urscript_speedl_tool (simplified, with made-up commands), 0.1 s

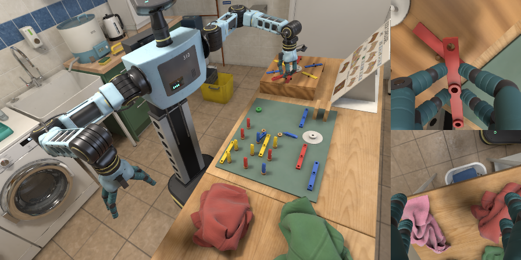R -292 518 323, 0 100 0, 73 0 69, 112, tips 19 -66 131, 19 66 131, -19 66 131, -19 -66 131. L 358 639 1012, 0 100 -1, 21 -1 -98, 9, tips 19 9 130, 19 -16 131, -19 -13 131, -19 13 130. Base. Camera 776, -13 68 72, 98 19 0

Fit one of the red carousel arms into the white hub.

right: speedl(in_tool([-0.002, 0.003, -0.001, 0.00, 0.00, 0.00]), a=5)
right: rq_move(0)
right: set_thumb([0.000, 0.000, 0.000])
right: set_index([0.000, 0.000, 0.000])
right: set_middle([0.000, 0.000, 0.000])
right: set_ring([0.000, 0.000, 0.000])
left: speedl(in_tool([0.154, -0.054, 0.020, 0.00, 0.00, -1.65]), a=5)
left: rq_move(254)
left: set_thumb([0.000, 0.000, 0.000])
left: set_index([0.000, 0.000, 0.000])
left: set_middle([0.000, 0.000, 0.000])
left: set_ring([0.000, 0.000, 0.000])
set_base([0.000, 0.000, 0.00])
